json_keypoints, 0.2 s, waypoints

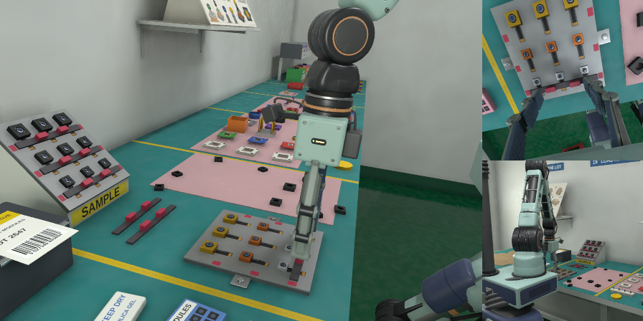R 374 209 45, 1 3 -100, 1 -100 -3, 78. Base. Camera 330 708 330, 28 -90 -34, -94 -32 8
{"arm": {"points": [373.0, 205.0, 165.3, 373.3, 258.0, 47.0, 374.5, 160.2, 43.7]}, "base": [0.0, 0.0, 0.000]}

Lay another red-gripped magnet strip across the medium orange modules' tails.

{"arm": {"points": [393.7, 205.2, 177.3, 393.9, 258.1, 59.0, 395.0, 160.3, 55.7]}, "base": [-0.1, 0.0, 0.000]}
